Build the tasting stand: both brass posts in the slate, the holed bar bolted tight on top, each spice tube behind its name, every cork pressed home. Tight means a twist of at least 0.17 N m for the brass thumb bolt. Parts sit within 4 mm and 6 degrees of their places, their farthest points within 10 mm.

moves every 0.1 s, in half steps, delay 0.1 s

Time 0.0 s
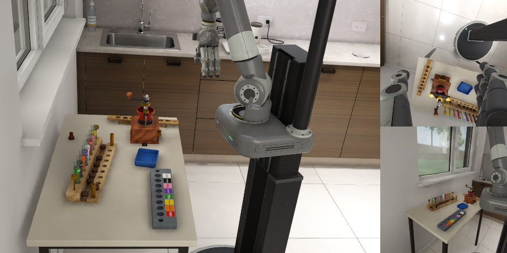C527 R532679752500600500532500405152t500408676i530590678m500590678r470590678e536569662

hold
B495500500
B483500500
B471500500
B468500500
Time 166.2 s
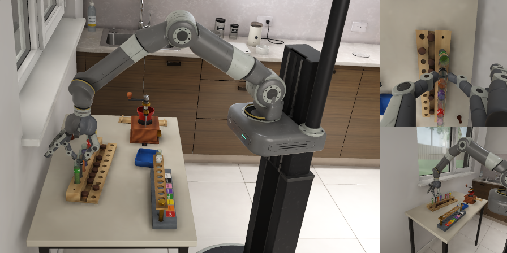C527 R417732628493600500400493503017t500477675i530607670m500518677r470609669e502605628

R507432502i500496502r500492505
R524422504500498500500i500497502r500492505
R548422504i500497502r500493503
R575440508500496500500
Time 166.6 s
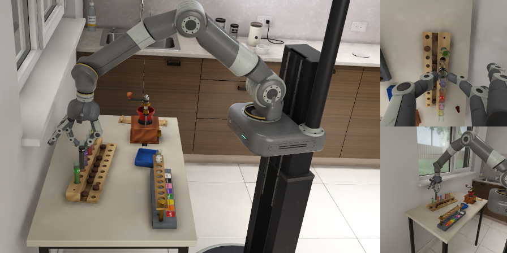C527 R421716628492600500400492502017t500477675i530604673m500518677r470600674e509596629

R593462511502494499500i500499500r500497501
R598482511500494497500
R601492512500496497500
R603496510500496497500t500509497i500497501m500486495r500498501
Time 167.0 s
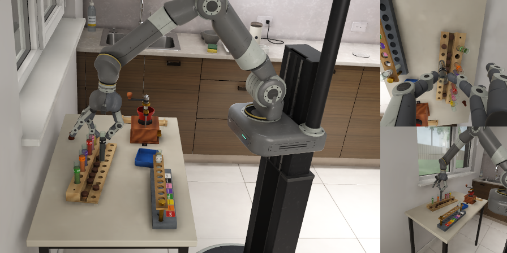C527 R441709631492600499400492498017t500477675i530602673m500518677r470596676e524581631

R603496510502494499500t500511496i500496502m500484494
R603496510502494499500i500495502
R604498512500496497500i500496502
R601498512500496497500i500496501
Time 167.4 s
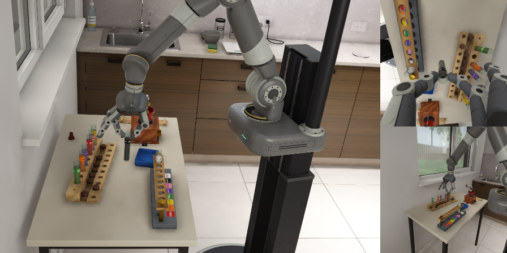C527 R464708633492600500401492494017t500477675i530598675m500518678r470594676e539571634

R601498512499494498500
R594504510
R583512509500498497500
R556520505
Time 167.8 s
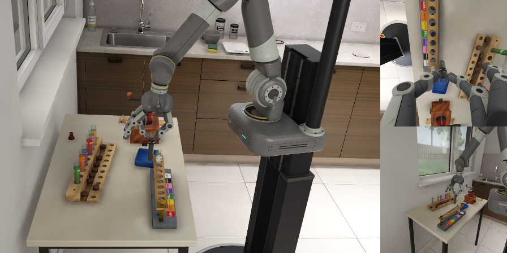C527 R486708635492600499401492491017t500477675i530594676m500518678r470594676e554564638

R529522504
R513514503
hold
hold
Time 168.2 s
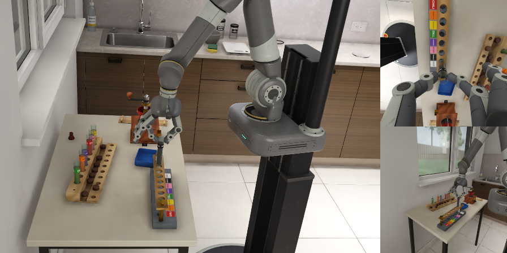C527 R492712636493600499401493491017t500477675i530594676m500518678r470594676e556564639

hold
R496502498502498499500
R496504498
R496508498
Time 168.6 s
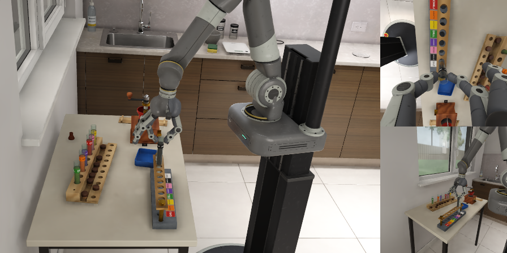C527 R492712636494600500401494490017t500477675i530594676m500518678r470594676e555564638

R498516501
R500526500
R500534500
R500544500
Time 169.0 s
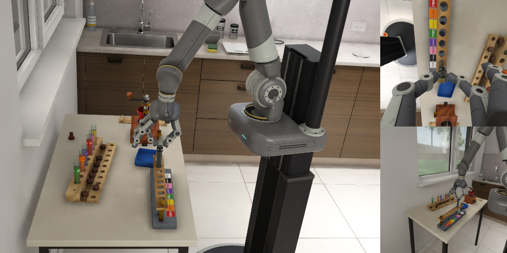C527 R492717636494600500401494490017t500478675i530594676m500518678r470594676e552565637

R500550500
R500546500
R500536500500500500500
R501526502
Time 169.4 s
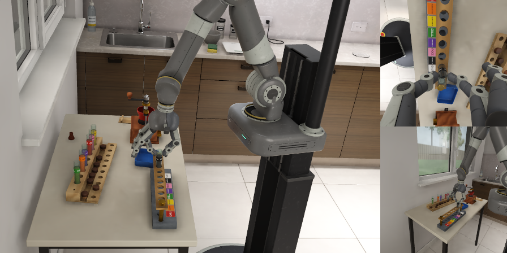C527 R492727636494600500401494490017t500478675i530594676m500518678r470594676e541569636

R501520502
R500516500
R500510500
R500504500t500509497m500486495
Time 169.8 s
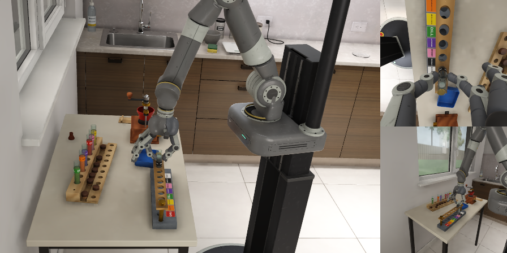C527 R492732636494600500401494490017t500478675i530594676m500518678r470594676e536572635

Rt500510497m500485495
Rt500511496m500483494
hold
Rt500508497m500487495
Rt500503499m500496499
R500500500t500499500m500501500
Rt500498500m500502500
Rt500497500m500503500
Rt500496500m500504500
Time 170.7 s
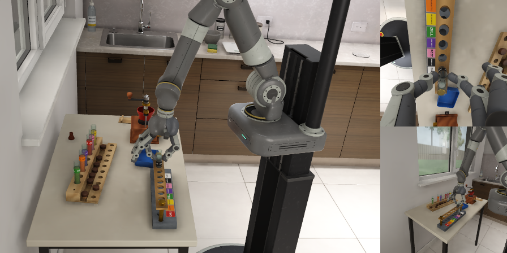C527 R492732636494600500401494490021t500476675i530594676m500520678r470594676e536572635

Rt500495500i500514493m500505500r500515492
Rt500497500i500520489m500504500r500517491
R500496500r500517490
R498478501i500514490r500516489
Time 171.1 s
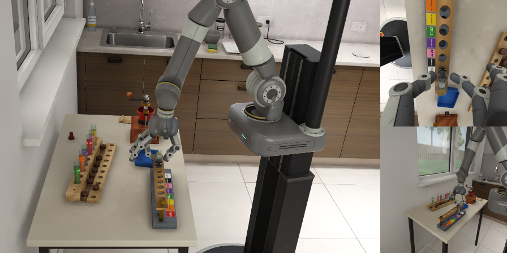C527 R492732636494600500401494490030t500472675i530606670m500525678r470606671e536572635

R497458503i500511492r500513490
R486438509500502500500i500509493r500509493
R469432519i500505496
R446454532500502500500r500502498
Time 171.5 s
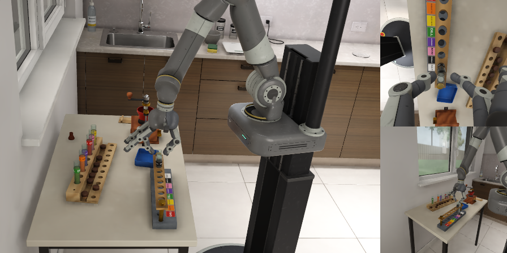C527 R489721637493600500401493491031t500472675i530623659m500526678r470623658e546567637

R428484545500504500500
R413502552i500501499r500501499
R410506555500504500500
R411506556500506500500
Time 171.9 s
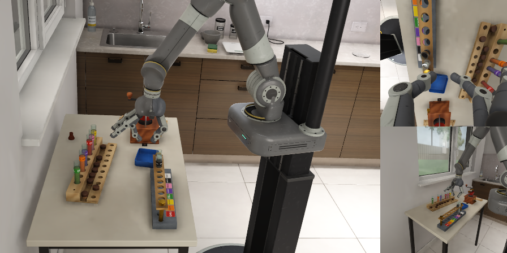C527 R475717645494600500400494492031t500472675i530624657m500526678r470624657e540570639

R413506555500506500500
R410506555501504502500
R410508555500504503500
R412506553500504503500
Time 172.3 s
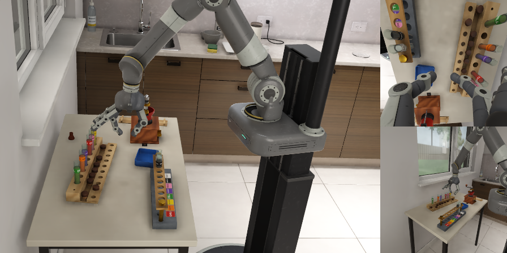C527 R456719658495600500400495496031t500472675i530625657m500526678r470625657e526578643

R412506553501504502500
R412506553501504502500
R412508553500504503500
R415510551500504503500
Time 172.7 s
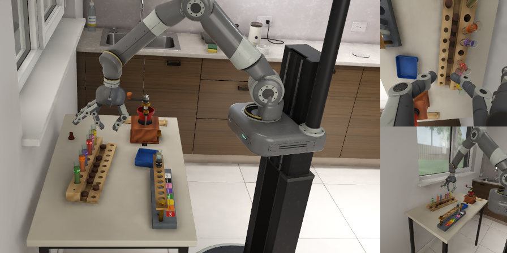C527 R436720670495600500400495499031t500472675i530625657m500526678r470625657e514589649

R425516547500504503500
R448526531
R474530516
R491518505
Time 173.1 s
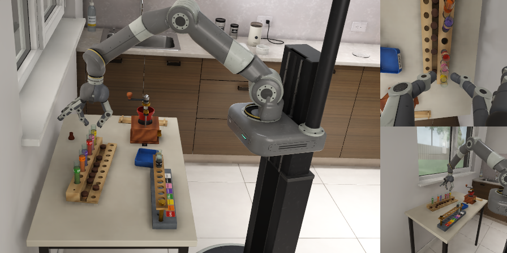C527 R419725680494600499400494502031t500472675i530625657m500526678r470625657e502604655

hold
R502500499501500502500
hold
R502502499
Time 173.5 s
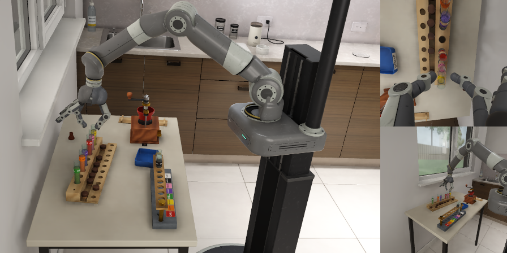C527 R419726680493600500400493502031t500472675i530625657m500526678r470625657e502604655

R503512500
R503522500
R502528499500502500500
R502526499t500503500m500496500
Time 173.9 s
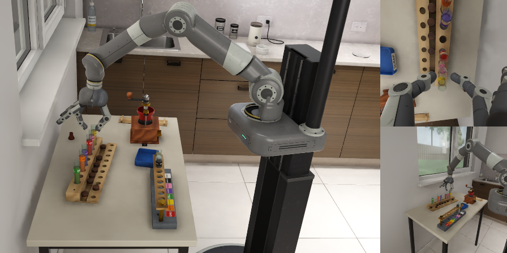C527 R419729680493600500400493502031t500472675i530625657m500526678r470625657e502605655

R502522499t500510500m500490500
R500516500t500502500i500499501m500495499r500499501
R500510500t500501500i500501500m500498500r500499500
Rt500501500i500500501m500497499
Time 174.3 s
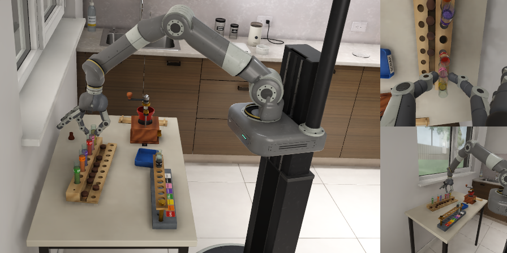C527 R419734680493600500400493503020t500477676i530624657m500520678r470625657e500607655

R500500500t500505499i500496504m500492498r500495504
Ri500493506r500494505
Rt500505499i500493506m500493498r500493506
Ri500492506m500493498r500492506
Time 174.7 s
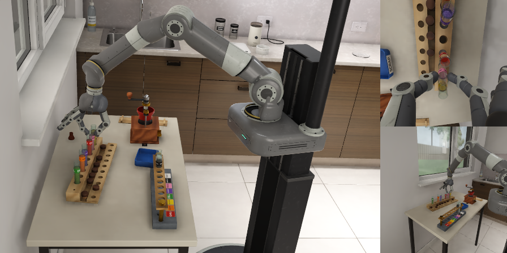C527 R419735680493600500400493503018t500477676i530621660m500518677r470620660e500608655

R500494500t500506498i500492506m500492497r500492506
R500478500i500492506r500492505
R500458500i500492505m500491497r500492505
R502440499t500506498i500493505r500492505
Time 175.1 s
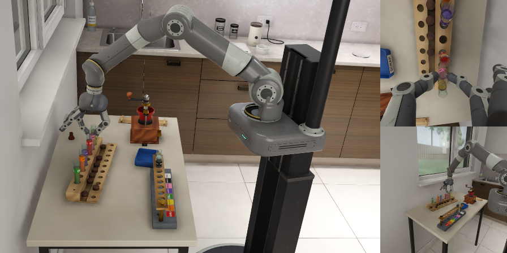C527 R419733680493600500400493503017t500477676i530612667m500518677r470611667e501606655

R502426499i500495503r500492505
R503410497t500507498i500496502m500489496r500492504
R508398494t500509497i500499500m500487495r500492504
R513394484500498500500t500510497i500498501m500485495r500494503
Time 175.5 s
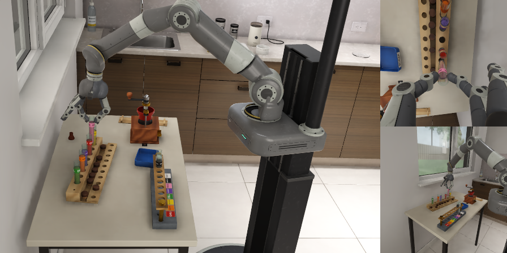C527 R419717680493600500400493503017t500478675i530604673m500518677r470601673e506598654

R518398475t500511496i500496502m500484494
R528410461502496499500
R540426448500496497500
R554456431499496498500i500497501
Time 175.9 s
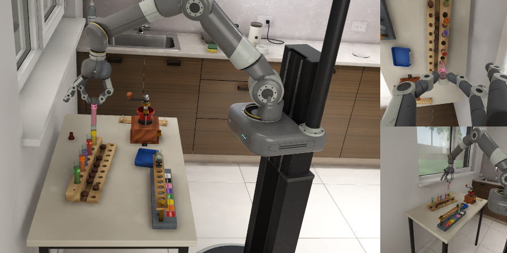C527 R425693673492600501400492500016t500478675i530600674m500518678r470595676e519583648

R562486422499496498500
R567510418500496497500i500497501
R569524421502496499500i500497501
R575528427500496500500
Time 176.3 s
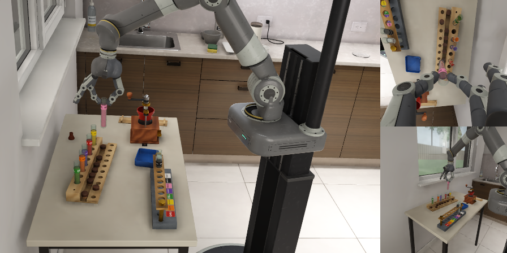C527 R437690658492600500400492498016t500478675i530597675m500518678r470595676e529576643

R580528433499496498500
R585526439499496498500
R587528445499496498500
R592528451500496497500
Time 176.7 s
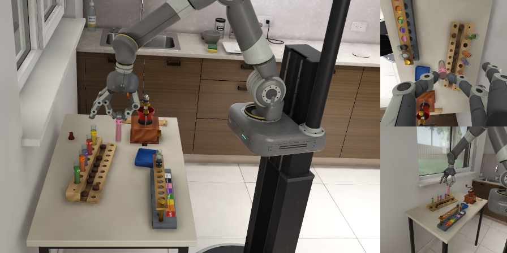C527 R454696643492600500400492495016t500478675i530595676m500518678r470595676e540570639

R596526459500496497500
R597528463500496500500
R595530467500496500500
R589532470
